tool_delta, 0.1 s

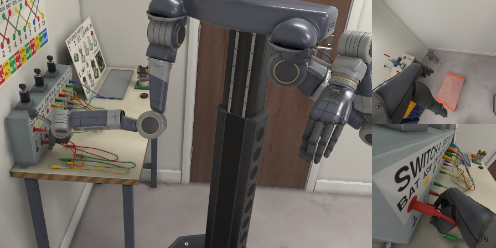R -475 852 1258, -42 91 1, 4 0 100, 0, tips 16 41 106, 19 51 110, 7 45 62, -10 43 56, -22 41 51. L 318 479 766, 0 100 0, 58 0 81, 96, tips 15 12 123, 21 -106 124, 4 -106 125, -13 -107 122, -28 -104 102. Base. Camera 885, 2 50 87, 100 -5 0

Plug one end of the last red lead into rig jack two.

R499500499t504511494i503488490m500500501r500500500l501499501 L499501500500500500500
